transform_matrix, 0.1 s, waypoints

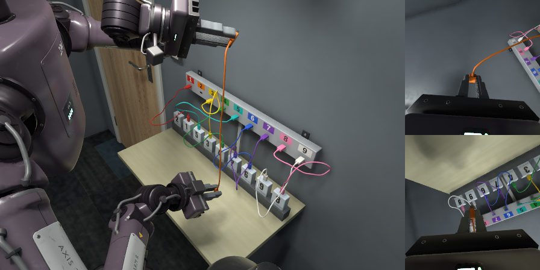R 440 -45 169, 81 35 -47, -22 93 30, 11. L 467 6 583, 97 -7 -23, -18 43 -89, 15. Base. Camera 299 -543 796, 16 76 -63, 98 -21 0
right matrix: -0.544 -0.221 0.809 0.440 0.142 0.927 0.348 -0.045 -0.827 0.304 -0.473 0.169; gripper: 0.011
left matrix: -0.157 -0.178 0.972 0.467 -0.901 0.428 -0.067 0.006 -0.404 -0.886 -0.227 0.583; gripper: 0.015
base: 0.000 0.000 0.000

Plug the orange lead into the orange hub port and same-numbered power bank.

right matrix: -0.542 -0.225 0.810 0.441 0.139 0.926 0.350 -0.049 -0.829 0.302 -0.471 0.168; gripper: 0.000
left matrix: -0.157 -0.177 0.972 0.467 -0.901 0.428 -0.068 0.001 -0.404 -0.886 -0.226 0.583; gripper: 0.000
base: -0.008 0.021 0.048
